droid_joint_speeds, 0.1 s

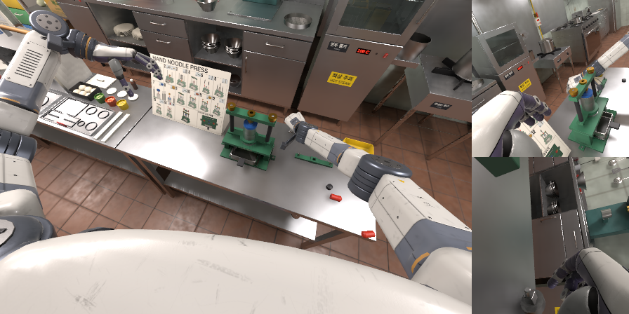R joints 56 14 -86 35 -1 -16 41, 771 -185 809, 47 -36 -81, 76 62 17, 25, tips 15 19 125, 15 74 125, 6 44 74, -10 40 66, -21 39 60. L joints 54 58 -33 67 116 -88 -44, 567 375 1143, -15 -42 -90, -59 76 -26, 90, tips 15 6 124, 20 -99 125, 4 -99 125, -12 -99 121, -28 -99 105. Torso joints 808. Base. Head 9 58. Camera 118 11 1505, 52 8 -85, 16 -99 0

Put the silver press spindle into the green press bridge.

[-0.07, -0.14, 0.17, -0.30, -0.27, 0.17, 0.09, 0.74, 0.000, 0.000, 0.000, 0.000, 0.000, 0.000, 0.000, 0.000, 0.000, 0.000, 0.000, 0.000, 0.000, 0.000, 0.000, 0.00, 0.00, 0.00, 0.00, 0.00, 0.00, 0.00, 0.06, 0.000, 0.000, 0.000, 0.000, 0.000, 0.000, 0.000, 0.000, 0.000, 0.000, 0.000, 0.000, 0.000, 0.000, 0.000, 0.000, 0.000, 0.000, 0.00, 0.00, 0.00]
